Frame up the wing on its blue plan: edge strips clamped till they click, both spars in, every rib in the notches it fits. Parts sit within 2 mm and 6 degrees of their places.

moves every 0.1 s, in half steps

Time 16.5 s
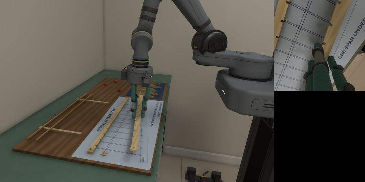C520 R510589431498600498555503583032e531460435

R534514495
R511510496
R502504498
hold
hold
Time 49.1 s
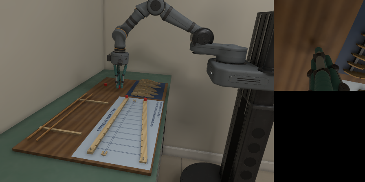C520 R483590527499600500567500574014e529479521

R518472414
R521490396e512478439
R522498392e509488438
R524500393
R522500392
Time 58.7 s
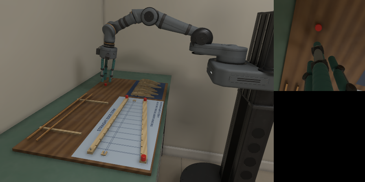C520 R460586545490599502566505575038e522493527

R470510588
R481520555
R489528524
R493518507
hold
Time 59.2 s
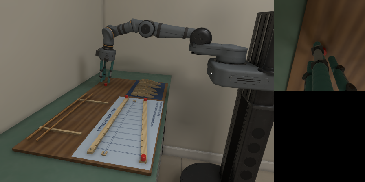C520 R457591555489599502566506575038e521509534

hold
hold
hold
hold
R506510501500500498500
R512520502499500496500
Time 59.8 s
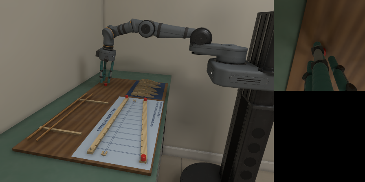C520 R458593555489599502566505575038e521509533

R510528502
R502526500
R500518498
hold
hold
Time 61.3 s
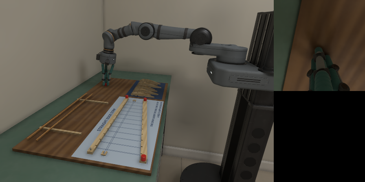C520 R459597555490600502566505575014e520512534

R500484498
R502464490
R503448474
R507454444500500498500
R513472415
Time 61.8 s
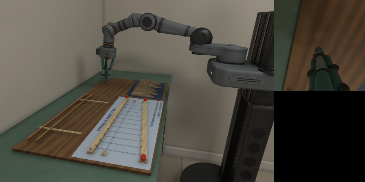C520 R460587547490600502566505575014e521500530

R515490397501500496500
R516498393
R516500393499500496500
R515500395
R514500393498500498500
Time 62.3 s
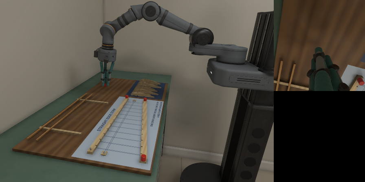C520 R463586518493600502567503574014e522487514

R514500393498500498500
R515500395
R516500393498500498500
R514500393499500496500
R514500393
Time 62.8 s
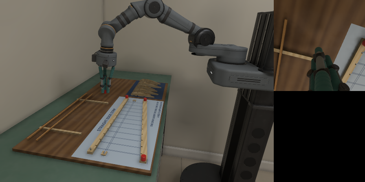C520 R467586489495600501567502574014e522484496

R514500393498500498500
R516500393498500498500
R513500395
R513502395500498498500
R513500395498500498500
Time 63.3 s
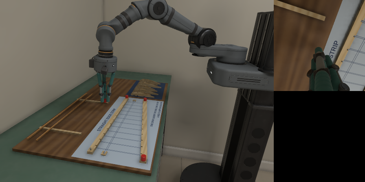C520 R471586459497600501566501575014e523486477

R513500395498500498500
R513500395
R514500393
R514500393498500498500
R513500395
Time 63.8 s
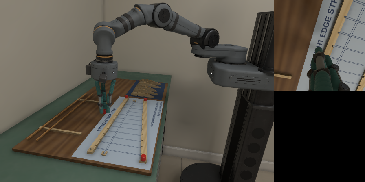C520 R474586431499600500567500574014e525493458

R512500400
R512502413
R508510442500500500500
R502518472
R498514491
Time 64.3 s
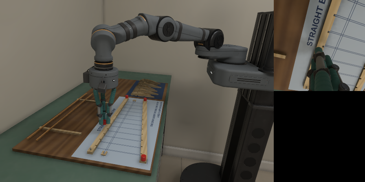C520 R476589414500600501567500574014e527505443

hold
hold
hold
R500500500 B500501500
B500509500
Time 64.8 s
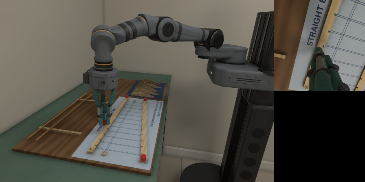C520 R476589414499600500567500574014e527505443

B500524500
B500539500
B500550500
B500553500
B500549500
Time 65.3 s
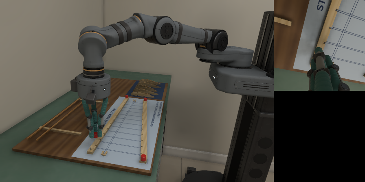C520 R471589390499600501567500575014e522505423

B500539499
B500525499
hold
R501498504498500500500
hold
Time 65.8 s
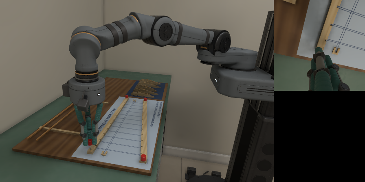C520 R469589383499600500567500574014e520505412

hold
hold
R500500498
hold
hold
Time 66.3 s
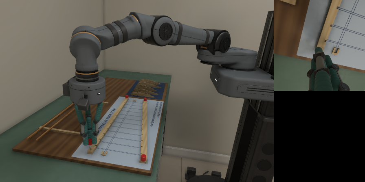C520 R469589383500600500567500574014e520505412

hold
hold
R500508498
R500516498
R500514498
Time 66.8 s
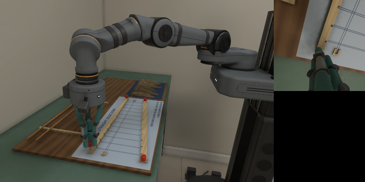C520 R469591382500600500567500574014e520507412

hold
hold
hold
R500502502
R502504502
R502506502
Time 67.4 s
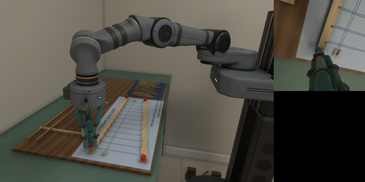C520 R470592383500600500567500574014e520506412

R500506500
R500508500
R500508498
hold
hold
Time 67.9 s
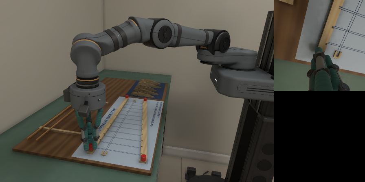C520 R470593383500600500567500574014e520507412

R500500500
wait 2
R500504500
R500508500
R500512500
R500512500
R500518500
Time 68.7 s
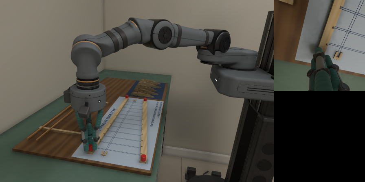C520 R470594383499600500567501574014e519508412

R500522500
R500526500
R500530500
R500530500
hold
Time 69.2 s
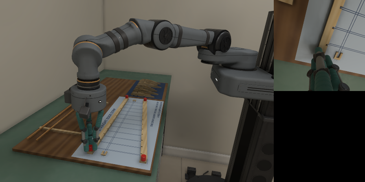C520 R470595383499600500567501574014e519509412

hold
R500514500
R500502500503500496510
R500500500502500498507
R500498500500500500500
hold
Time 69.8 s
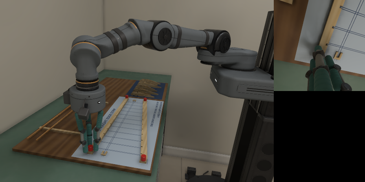C520 R470594382500600501567500574022e520509411

hold
R500492500
R499482504500500500516
R494474517
R486474538502500502500
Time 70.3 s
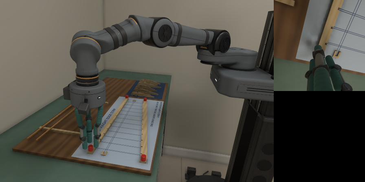C520 R469591384500600501567500574027e519506413

R477484565501500504500
R470494588501500506500
R467500599500500508500
R467500599500500508500
R465498599502500509500
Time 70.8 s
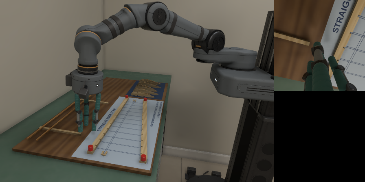C520 R461589407493600502567503574038e517494428

R465500601502500509500
R465500599500500508500
R465500601502500509500
R465500601503500507500
R465500601503500507500
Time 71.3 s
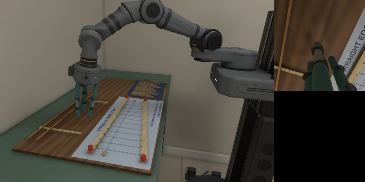C520 R452589434486599503566507575038e514489446

R465500601502500509500
R465500601502502509500
R465498599500500508500
R466500597500500508500
R468500596502500509500
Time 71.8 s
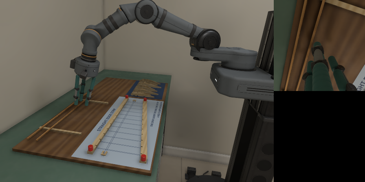C520 R443589461479598504566511575038e512490463

R471500584502500509500
R478504559
R487508532
R496506511
hold
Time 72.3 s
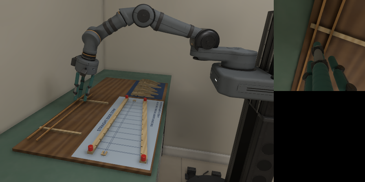C520 R439590475475597505565513575038e511494471

hold
hold
R502520500
R504536501500500502500
R504532501
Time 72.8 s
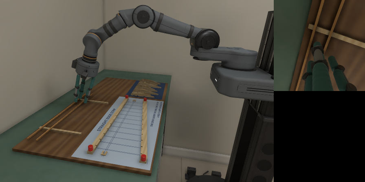C520 R439594475474597505565513575038e510495471

R502518500
R500510500
R500508500
R498510500
hold
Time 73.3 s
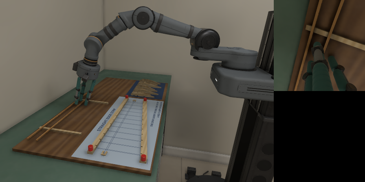C520 R439596475474596505565514575037e510496471

hold
hold
R500504500
R500500500500500500470
R500498500
hold
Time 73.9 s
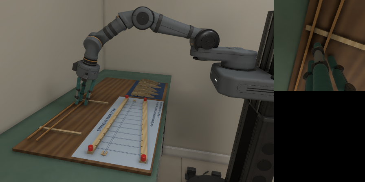C520 R439596475475597505565513575031e510496471

hold
hold
hold
hold
hold
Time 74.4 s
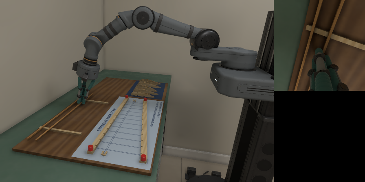C520 R439595475474597505565513575010e510496471

hold
R498492500
R502482498
R517470495500500498500
R540466492499500494500
